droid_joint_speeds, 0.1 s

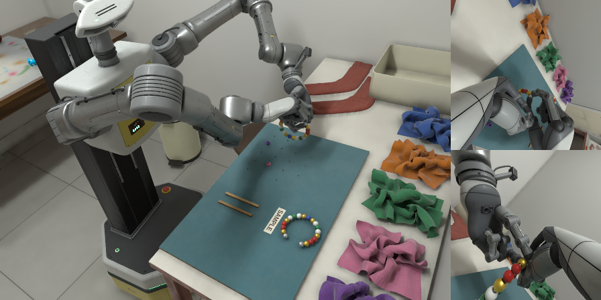R joints 116 30 -123 114 1 -64 138, 649 132 120, 61 26 -75, 65 38 66, 1, tips 18 38 122, 19 62 124, 7 48 68, -12 46 60. L joints 92 82 -94 125 117 -17 115, 604 138 138, 1 -100 -7, -58 -6 81, 1, tips 17 -38 134, 17 -63 135, 7 -49 68, -11 -47 60. Torso joints 513. Camera 888 -717 786, -41 64 -65, 89 45 -11

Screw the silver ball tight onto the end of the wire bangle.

[-0.03, -0.04, 0.03, 0.01, 0.05, -0.14, 0.04, 1.00, 0.000, -0.040, 0.020, -0.011, 0.040, 0.030, 0.000, 0.000, 0.000, 0.000, 0.000, 0.000, 0.00, 0.00, 0.00, 0.00, 0.00, 0.00, 0.00, 1.00, 0.000, 0.000, 0.000, 0.000, 0.000, 0.000, 0.000, 0.000, 0.000, 0.000, 0.000, 0.000, 0.000]
